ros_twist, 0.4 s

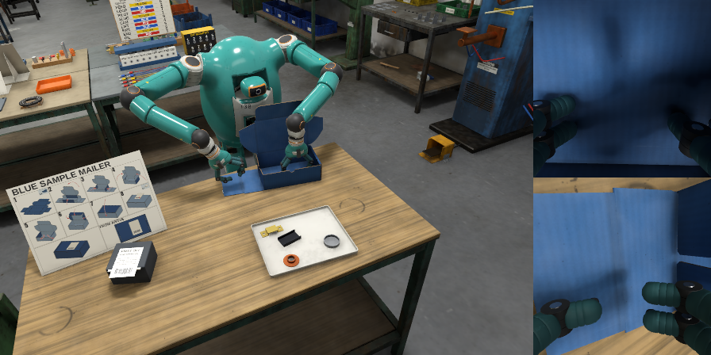R 417 -216 865, 6 47 -88, 23 85 47, 29, tips 0 -23 130, 12 22 131, -12 23 131. L 484 31 839, 0 1 -100, 25 97 1, 74, tips 0 46 145, 12 -45 146, -12 -45 146. Base. Camera 1585 -542 1739, -75 30 -59, 41 91 -7

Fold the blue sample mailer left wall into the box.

right_twist: {linear: {x: -0.013, y: -0.025, z: -0.005}, angular: {x: -0.16, y: 0.06, z: 0.02}}
right_gripper: {position: 0.028}
right_thumb: {thumb_x: 0.000, thumb_y: 0.000, thumb_z: 0.000}
right_index: {index_x: 0.000, index_y: 0.000, index_z: 0.000}
right_middle: {middle_x: 0.000, middle_y: 0.000, middle_z: 0.000}
left_twist: {linear: {x: 0.000, y: 0.000, z: 0.000}, angular: {x: 0.00, y: 0.00, z: 0.00}}
left_gripper: {position: 0.082}
left_thumb: {thumb_x: 0.000, thumb_y: 0.000, thumb_z: 0.000}
left_index: {index_x: 0.000, index_y: 0.000, index_z: 0.000}
left_middle: {middle_x: 0.000, middle_y: 0.000, middle_z: 0.000}
cmd_vel: {linear: {x: 0.000, y: 0.000}, angular: {z: 0.000}}
